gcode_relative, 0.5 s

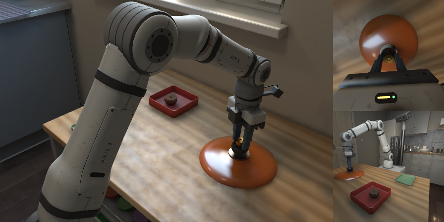R 600 -55 836, 1 0 -100, -39 -92 -1, 35. Base. Camera -74 -399 1404, 61 58 -54, 69 -73 0

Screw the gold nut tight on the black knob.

G91 G1 X-0.4 Y0.3 Z0.5 A0.0 B0.1 C3.1 S15.3
